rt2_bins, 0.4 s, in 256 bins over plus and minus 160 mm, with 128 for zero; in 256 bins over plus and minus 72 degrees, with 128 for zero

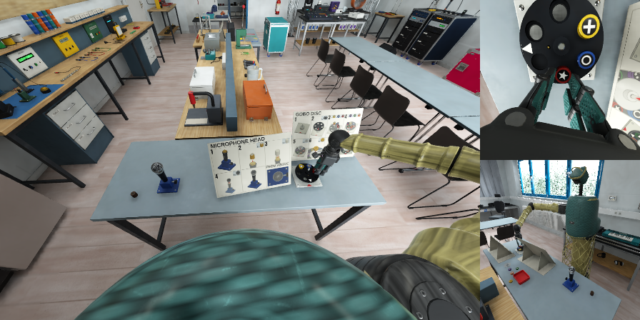R 576 -549 925, 0 0 -100, 90 -44 0, 26. Base. Head -10 50. Camera 127 -15 1650, 63 -11 -77, -17 -98 0

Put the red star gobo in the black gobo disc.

0 128 128 123 128 128 128 255 128 128 128 128 128
